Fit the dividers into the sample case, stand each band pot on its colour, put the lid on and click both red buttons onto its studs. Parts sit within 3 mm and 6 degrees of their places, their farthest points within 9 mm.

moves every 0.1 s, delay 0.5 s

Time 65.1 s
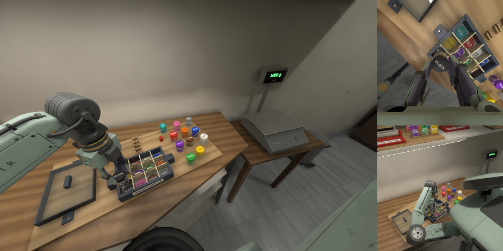C540 R443599309500600500528500596037e410556227

R501506500
hold
hold
R500500500500500500513
hold
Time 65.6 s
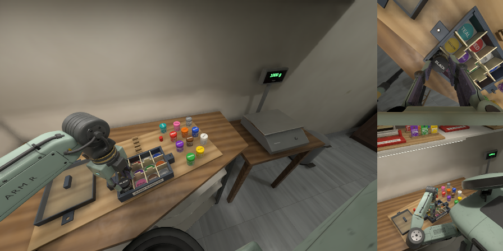C540 R443611309500600500529500596037e408561226

hold
hold
hold
hold
R500494500
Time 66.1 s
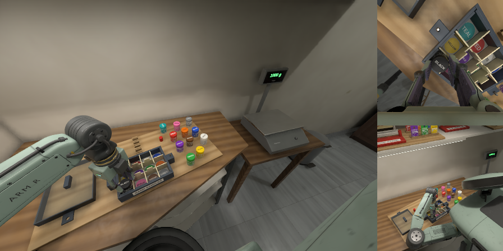C540 R443612309500600501529499596043e408562226

R500488502
R505486512
R512487524
R517491537e497484545
R520495545e499484553
R522499547e503486556
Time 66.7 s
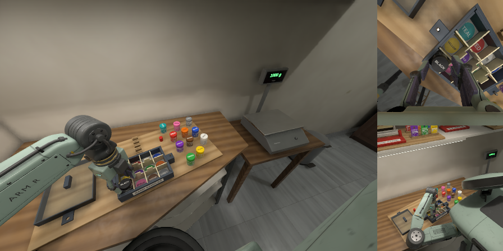C540 R443610309500600501529500596050e409561226

R522500548
R522500549
R522500549e512495553
R522500548e515495551
R522500548e518498550
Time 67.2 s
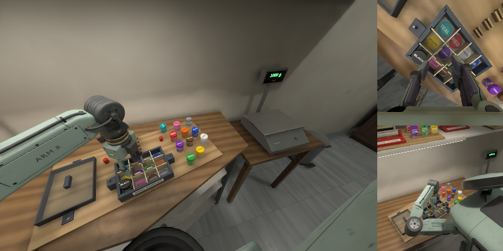C540 R451605326500600500529500596050e408553251

R522501548e520500548
R522501548e523501546
R522500549e526501545
R522501549e528503543
R522501549e531504542
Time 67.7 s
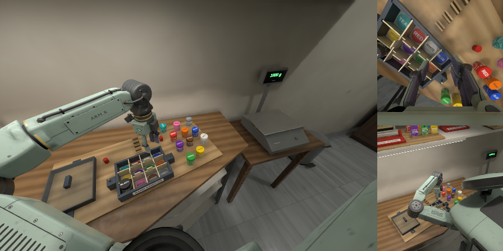C540 R464605353500600500529500596050e415551280

R521502548e533506539
R520503545e533507535
R517505538e530508530
R511508527e521508520
R506510517e513507513
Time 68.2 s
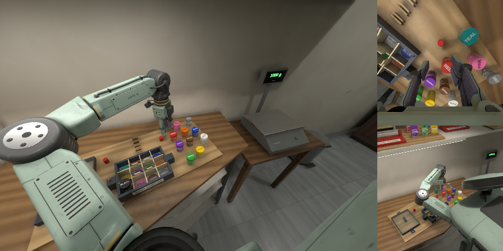C540 R476605379500600500529500596050e430551305

R502507508
hold
hold
hold
hold
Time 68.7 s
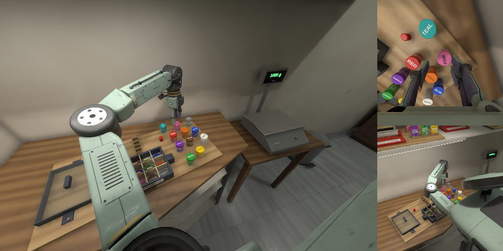C540 R485607399500600500529500596050e445555319

R498506500499499500500
R497512499
R498514500
R499510500
R500506500
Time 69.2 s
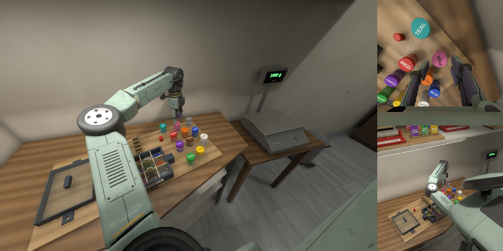C540 R486609400500600501529500596050e445556319

R500502500
hold
R500499500500500499485
hold
hold
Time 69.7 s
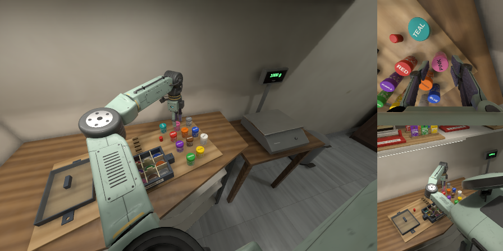C540 R485614400500600500528500596050e444559320

hold
hold
R500500500500500500496
hold
hold
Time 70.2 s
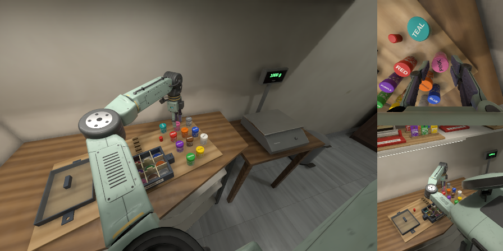C540 R485614400501600500528500596043e444559319

R500491500
R500480500e504488499
R500468500e507482499
R500462498e506481497
R495465486
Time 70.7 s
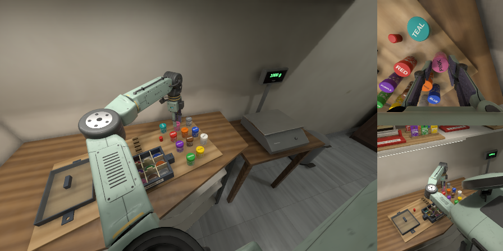C540 R485614400501600500528500596037e444559319

R490472473
R485482460
R483492453e466489463
R482498449e466491459
R482500449e469495459
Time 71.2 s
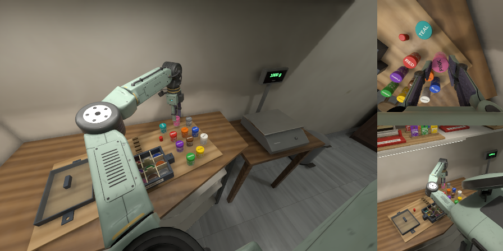C540 R485600399501600500528500596037e444551317

R482501448e471498458
R482501449e474499457
R482501449e477500455
R482501448e479500452
R482500449
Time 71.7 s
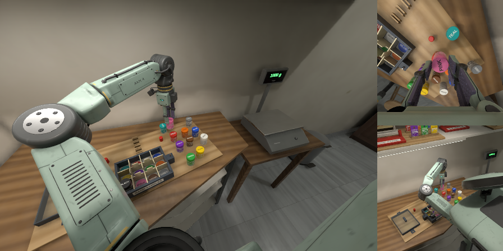C540 R476593375500600501528499596037e427545297

R482500448
R482501449
R482501449e490508447
R483503452e494508449
R486505457
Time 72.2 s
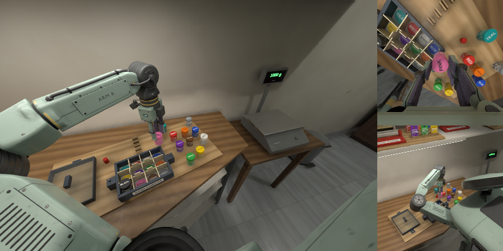C540 R466593348500600501528499596037e414545271

R490508470
R494509483
R497507492
hold
hold
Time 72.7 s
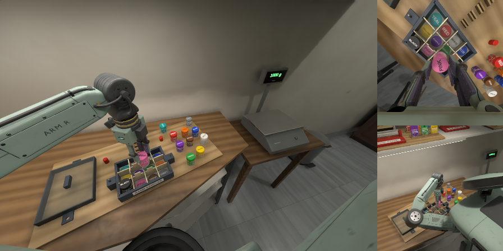C540 R457594321500600500528499596037e409551244

hold
hold
R499503500
R498507501
R498516501
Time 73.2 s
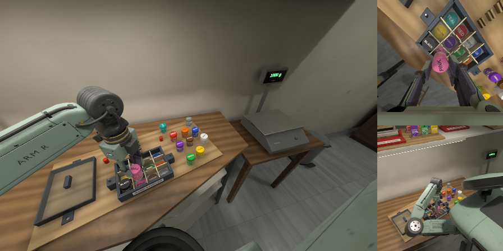C540 R454597314500600500528500596037e408554239

R500524500501500501500e498509498
R500526500e498509497
R500523500e498509498
R500518500
R500511500
hold
R500501500
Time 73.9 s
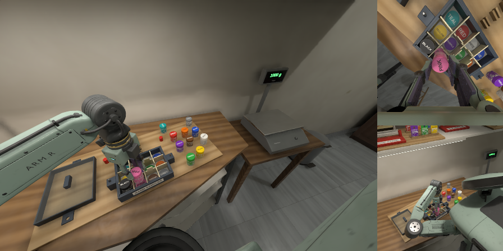C540 R454605314500600500528500596037e407558238

hold
hold
R500500500500500500513
hold
hold
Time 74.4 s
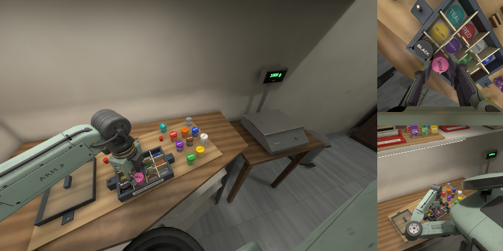C540 R454612315500600500528500596037e406561238

hold
hold
hold
hold
hold
R500494500
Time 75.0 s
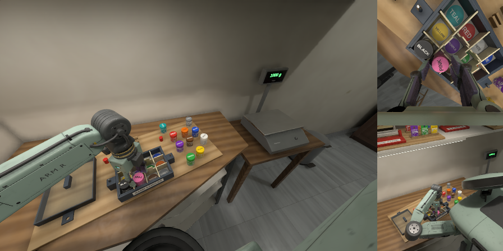C540 R454612315500600500528500596050e406561238

R501489501
R508486509
R517487519e502485529
R527491529e504482543
R533495535e507483553
R534498537e510487555
R534500538e513489553
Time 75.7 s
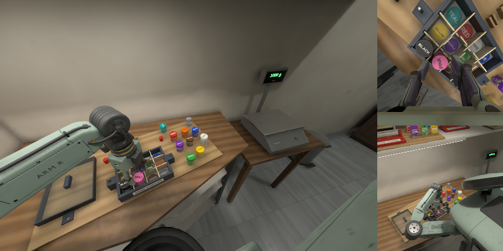C540 R455608316500600501528500596050e407559241

R535501539e516492553
R535500538e519493550
R534500537e522494547
R534500538
R534500538e523513549
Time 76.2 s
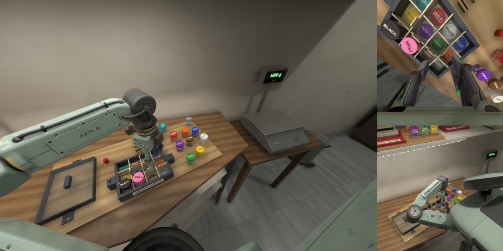C540 R472605334499600500528500596050e412550268

R534501537
R531504534
R527505530
R519507521
R510509512
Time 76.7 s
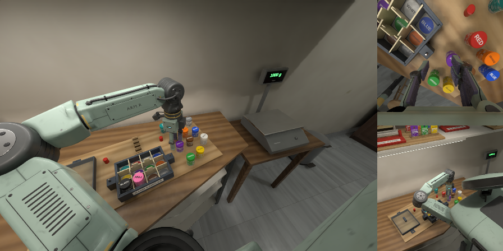C540 R493605357500600500528500596050e424550296

R504506505
hold
hold
hold
hold
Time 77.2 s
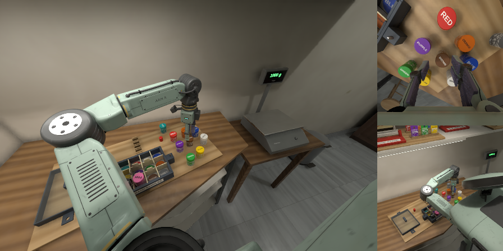C540 R504608369499600500528500596050e435554311

R499507500e499501499
R499514500499500499500e499504500
R500513501
R500508501
R500504500
hold
